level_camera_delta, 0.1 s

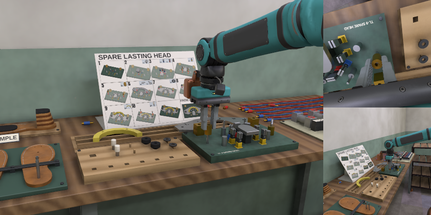R 150 320 919, 0 100 0, -93 -1 -36, 21. Base. Camera 379, 0 28 96, 100 -2 0

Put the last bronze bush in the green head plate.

R500506500500500500479 B500500500
